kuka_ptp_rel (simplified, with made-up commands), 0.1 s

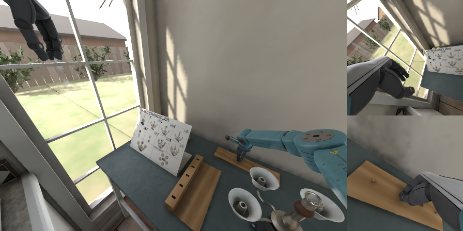R joints 91 52 -124 55 81 -49 83, 542 -553 33, -8 19 -98, 38 -90 -21, 0, tips 15 47 123, 21 53 125, 4 51 125. L joints 127 18 -53 60 64 -115 34, 542 176 616, 0 0 -100, -100 0 0, 30, tips 16 -24 124, 21 -69 125, 4 -69 125. Torso joints 293. Base. Head -16 28. Camera 162 -25 616, 85 -24 -47, -27 -96 0

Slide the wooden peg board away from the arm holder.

R: PTP_REL {A1 0.36, A2 2.18, A3 -0.16, A4 1.95, A5 -1.07, A6 0.42, A7 0.15}
R: GRIP(0.2)
